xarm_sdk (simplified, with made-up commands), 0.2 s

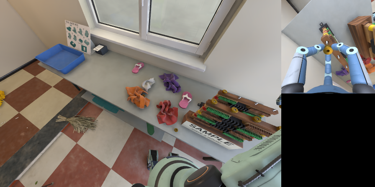R 383 -530 288, -6 6 -100, -8 99 7, 23, tips 0 -20 146, 17 9 146, -17 10 146. Base. Camera 42 219 774, 54 8 -84, 14 -99 0
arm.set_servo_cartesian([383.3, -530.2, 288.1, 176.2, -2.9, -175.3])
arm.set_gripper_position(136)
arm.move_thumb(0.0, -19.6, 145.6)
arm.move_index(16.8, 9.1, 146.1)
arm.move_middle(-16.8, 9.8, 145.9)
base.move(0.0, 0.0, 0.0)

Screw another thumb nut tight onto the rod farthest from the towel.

arm.set_servo_cartesian([381.3, -530.6, 272.1, 177.0, -2.7, -175.3])
arm.set_gripper_position(49)
arm.move_thumb(0.0, -11.9, 142.1)
arm.move_index(9.2, 3.2, 142.0)
arm.move_middle(-7.4, 4.4, 141.3)
